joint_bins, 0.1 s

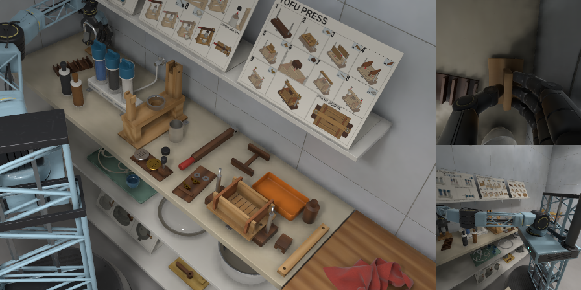R joints -6 86 -84 54 84 77 14, 940 -342 64, 13 -14 -98, 47 -86 18, 10, tips 0 -19 175, 30 14 178, 0 14 178, -30 15 177. Torso joints 478. Camera -1097 -152 1422, 66 -27 -70, -30 -95 9

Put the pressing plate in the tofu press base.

125 128 127 131 128 125 127 0 128 128 128 128 128 128 128 128 128 128 128 128 128
